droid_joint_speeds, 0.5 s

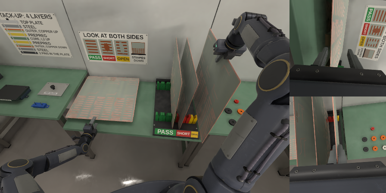R joints 8 18 -21 66 -7 60 -9, 542 -508 548, 44 -16 -88, -35 -94 0, 2. L joints 44 96 32 71 -62 -40 -116, 669 189 73, 92 -32 -21, 19 -7 98, 52. Torso joints 590. Base. Head -14 47. Camera 52 -20 923, 66 -16 -73, -24 -97 0

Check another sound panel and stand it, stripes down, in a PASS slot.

[0.09, 0.15, 0.03, -0.20, 0.09, 0.01, -0.09, 1.00, 0.00, 0.00, 0.00, 0.00, 0.00, 0.00, 0.00, 0.53, 0.000, 0.000, 0.000, 0.000, 0.00, 0.00]
